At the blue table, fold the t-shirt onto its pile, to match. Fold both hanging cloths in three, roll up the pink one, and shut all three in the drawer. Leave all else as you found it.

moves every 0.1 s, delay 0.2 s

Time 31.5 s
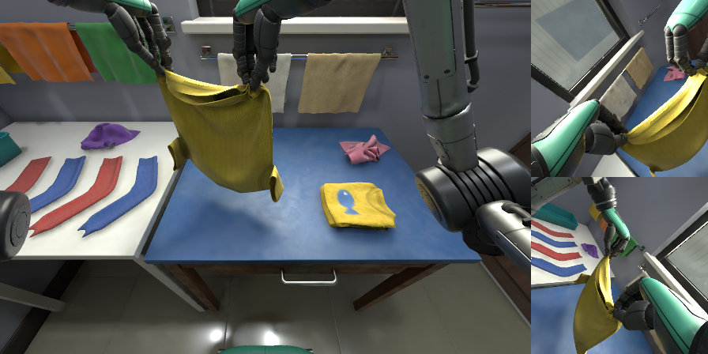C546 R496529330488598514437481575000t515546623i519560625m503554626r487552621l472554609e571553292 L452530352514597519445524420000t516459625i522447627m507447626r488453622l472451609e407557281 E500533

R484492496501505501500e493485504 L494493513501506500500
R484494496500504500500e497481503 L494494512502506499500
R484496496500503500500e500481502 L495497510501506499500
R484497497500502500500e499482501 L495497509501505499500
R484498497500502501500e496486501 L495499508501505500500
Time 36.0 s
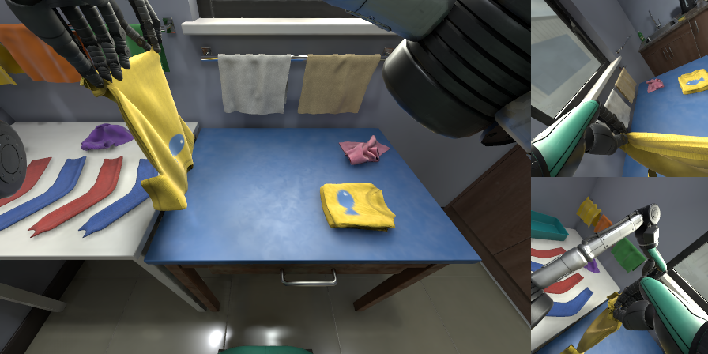C546 R442526322490598518455480587000t514546623i519560625m503554626r487552621l472554609e540511289 L440526371525596515417529452000t516459625i522446627m507447626r488453622l472451609e416536289 E500533

R498515502499500499500e503494498 L501516502
R498514502e502497499 L501515502
R499514502e502499500 L502515501
R500514501e504498500 L503514501
R503514500499500500500e507497500 L506514500
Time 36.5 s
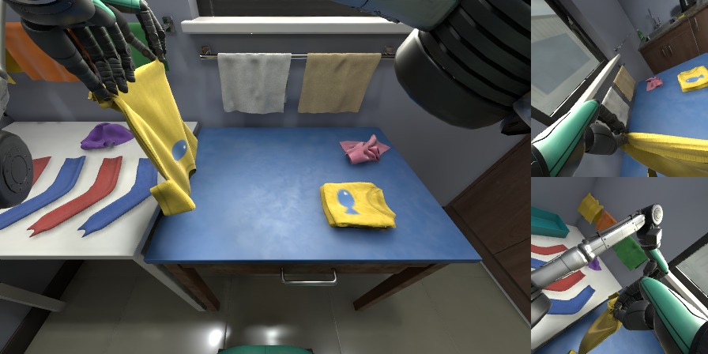C546 R441531322491598517455481587000t514547623i519560625m503554626r487552621l472554609e541508288 L441532372525596515417529452000t516459625i522446627m507447626r488453622l472451609e415539289 E500533

R507514499e508497501 L509514500
R513514500499501499500 L514514500
R517514500499502499500 L518514500499501500500
R521514500498502499500 L521514500
R523514500498502499500 L523514500
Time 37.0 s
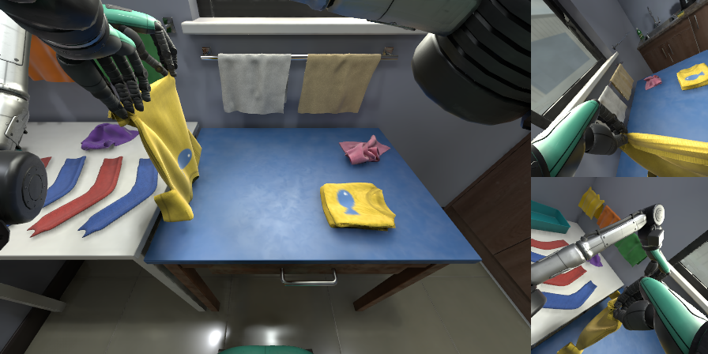C546 R445539323492598516455482588000t514547623i519560625m503554626r487552621l472554609e545508289 L445539373525596515417529452000t516459625i522446627m507447626r488453622l472451609e415546288 E500533

R524514500499502499500 L523515500500500501500
R522514499499503499500 L522515499
R521515499 L521514499
R520516500499502500500 L520516499
R520516500499502499500e517504501 L520516500
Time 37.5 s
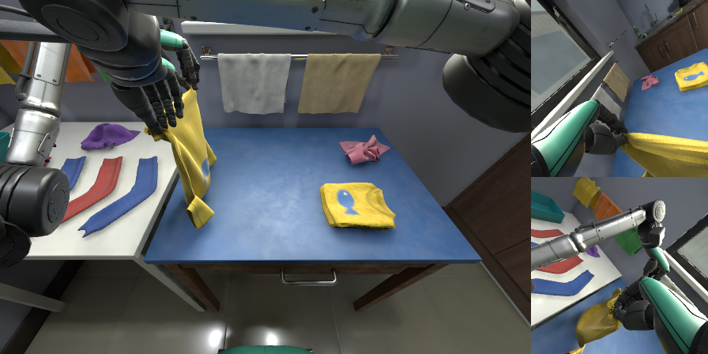C546 R456547323493599514459485590000t514547623i519560625m503554626r487552621l472554609e554511291 L456547372524596514416527452000t516459625i522446627m507447626r488453622l472451609e418552288 E500533

R519516500498503499500e515502500 L520516500500500501500
R519516500498503499500 L520517500
R520518500 L520517499499501501500
R521517500499502499500 L521517500
R521517500499503499500 L521517500
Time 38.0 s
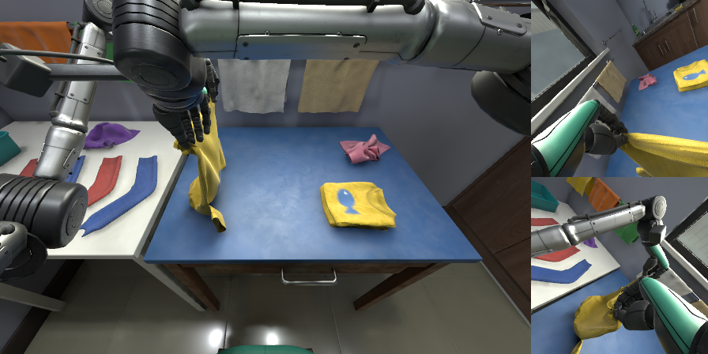C546 R466555323495599512462487592000t514547623i519560625m503554626r487552621l472554609e563513292 L466555372523596513416526452000t516459625i522446627m507447626r488453622l472451609e421558288 E500533

R520517499499503499500 L521518499
R520518499499503499500 L520518499500501500500
R520518500498503500500 L520518500
R520518500498503500500 L520517500500501501500
R520518500499502499500e515506497 L521517499500501501500
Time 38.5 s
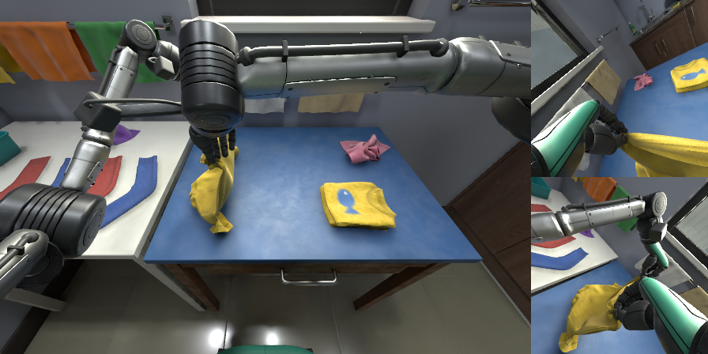C546 R477564322496599511467489594000t514547623i519560625m503554626r487552621l472554609e572517292 L477564372522597512415525453000t516459625i522446627m507447626r488453622l472451609e425564287 E500533

R520517500499502499500e516504496 L520517499
R519517500499503499500 L519517500500501500500
R519517500 L519518500
R519517500498502499500 L519517500500501501500
R519517500498502500500 L519517499
